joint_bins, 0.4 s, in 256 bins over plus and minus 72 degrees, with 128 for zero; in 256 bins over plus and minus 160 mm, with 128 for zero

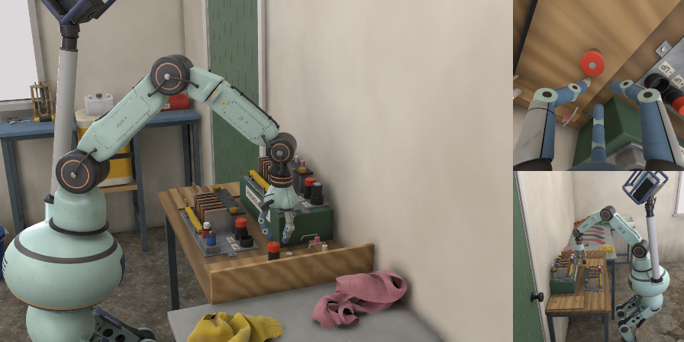R joints 26 31 90 6 51 -125, 463 -238 71, -1 1 -100, -10 100 1, 40, tips 0 -28 147, 24 14 147, -24 14 147. Torso joints 214. Base. Camera -87 -1645 782, 31 89 -33, 94 -33 -1

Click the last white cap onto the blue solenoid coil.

129 138 120 128 127 121 72 128 128 128 128 128 128 128 128 128 128 128 128 128
